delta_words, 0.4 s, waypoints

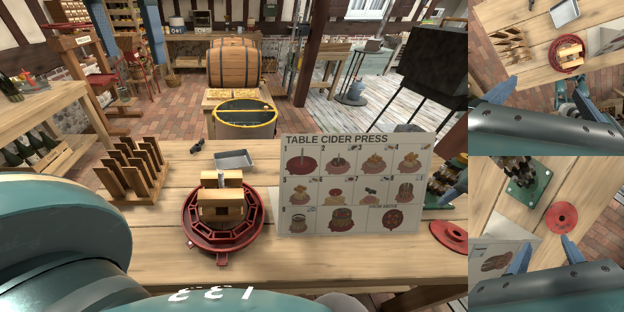R 580 402 268, 13 98 14, 72 0 -69, 58. L -173 65 356, 0 100 0, 88 0 -48, 110. Base. Head 29 40. Camera 532, 0 64 76, 100 0 0

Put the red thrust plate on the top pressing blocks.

R right 59 down 58 near 1 tipaway 7 ccw 8 tipright 5 open 1 L right 0 B500500500
